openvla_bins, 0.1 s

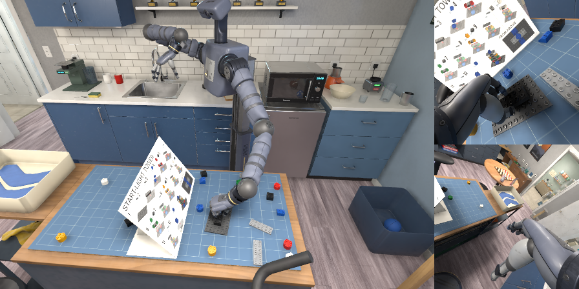R -269 -356 1157, 1 82 57, -91 24 -34, 96, tips 15 -12 123, 21 106 124, 4 106 125, -13 107 122, -28 104 102. L 11 297 934, 0 81 58, 98 13 -17, 13, tips 15 -28 124, 15 -68 125, 6 -45 62, -10 -43 56, -22 -41 51. Base. Camera 819, -1 -82 -57

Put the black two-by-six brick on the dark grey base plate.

128 128 128 128 128 128 255 128 128 128 128 128 128 128 128 128 128 128 128 128 128 128 128 127 127 128 128 128 1 126 135 132 127 122 133 128 128 128 128 128 128 128 128 128 128 128 128
